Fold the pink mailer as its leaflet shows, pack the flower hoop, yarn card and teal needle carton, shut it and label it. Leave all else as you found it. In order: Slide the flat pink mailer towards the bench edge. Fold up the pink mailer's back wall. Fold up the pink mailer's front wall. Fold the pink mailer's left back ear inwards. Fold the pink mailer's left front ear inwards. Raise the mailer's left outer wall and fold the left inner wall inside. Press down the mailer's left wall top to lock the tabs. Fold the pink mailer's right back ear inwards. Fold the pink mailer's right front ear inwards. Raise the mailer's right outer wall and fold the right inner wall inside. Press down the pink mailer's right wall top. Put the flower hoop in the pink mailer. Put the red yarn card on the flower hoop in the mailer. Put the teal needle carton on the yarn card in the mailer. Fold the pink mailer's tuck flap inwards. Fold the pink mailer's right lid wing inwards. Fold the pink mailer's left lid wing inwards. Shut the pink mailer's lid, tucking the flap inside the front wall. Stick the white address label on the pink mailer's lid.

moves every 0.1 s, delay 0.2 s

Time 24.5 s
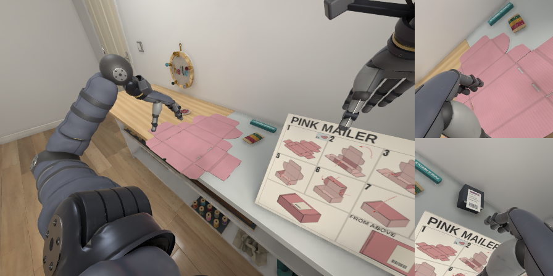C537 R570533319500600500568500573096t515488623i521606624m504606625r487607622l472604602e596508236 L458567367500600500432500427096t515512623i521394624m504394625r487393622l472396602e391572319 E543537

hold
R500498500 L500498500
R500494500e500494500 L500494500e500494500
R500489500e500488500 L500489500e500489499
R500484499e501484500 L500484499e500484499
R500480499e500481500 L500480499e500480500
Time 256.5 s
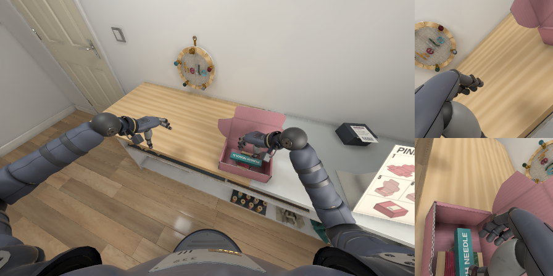C550 R540628341495600505428493569045t515516625i521577626m504577625r488578622l472579609e595618262 L443616353510598514444517419096t515512623i521394624m504393625r487393621l472396602e369581270 E500550

R499497500500482500500
R499497500500483500500
R500498499499489500500
hold
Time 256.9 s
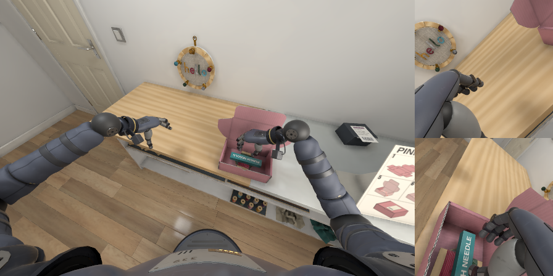C550 R539627341494600504412493548045t515516625i521577626m504577625r488578622l472579609e598614267 L443616353510598514444517419096t515512623i521394624m504393625r487393621l472396602e369581270 E500550

R500500500
hold
hold
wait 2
R499500500
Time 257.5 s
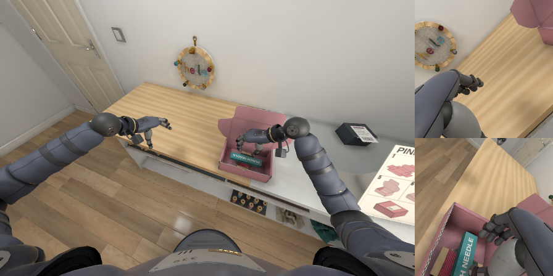C550 R539627341494600503412493547045t515516625i521577626m504577625r488578622l472579609e598614268 L443616353510598514444517419096t515512623i521394624m504393625r487393621l472396602e369581270 E500550

hold
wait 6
B500500498
B500500488
B500500471
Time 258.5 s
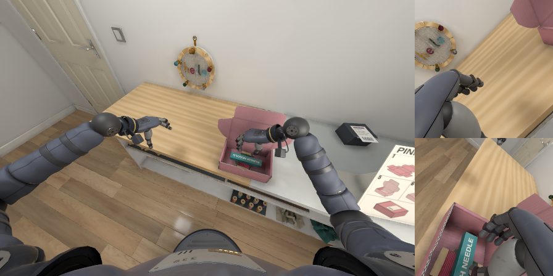C550 R539627341494600503412493547045t515516625i521577626m504577625r488578622l472579609e598614268 L443616353510598514444517419096t515512623i521394624m504393625r487393621l472396602e369581270 E500550

R502501500 L502500500 B500500454
R503501500 B500500442
B500500437
R501500499 L501499500 B500500438
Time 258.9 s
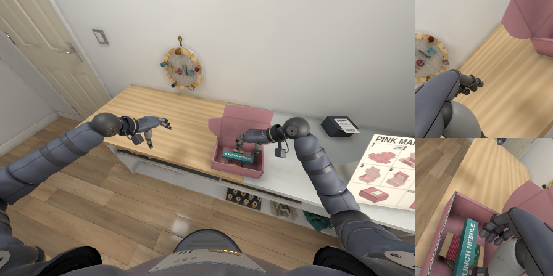C550 R539627341494600503412494547045t515516625i521577626m504577625r488578622l472579609e598614268 L444616353510598514444517419096t515512623i521394624m504393625r487393621l472396602e369581270 E500550

B500500444
B500500455
R499499500 L499500500 B500500471
B500500489
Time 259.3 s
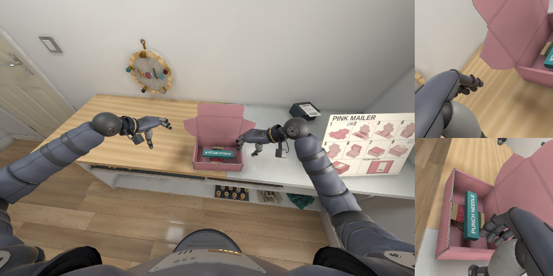C550 R539627341494600503412493547045t515516625i521577626m504577625r488578622l472579609e597614269 L444616353510599514444517419096t515512623i521394624m504393625r487393621l472396602e368581269 E500550

R497499500 L497500499
hold
R499500500
L501500500
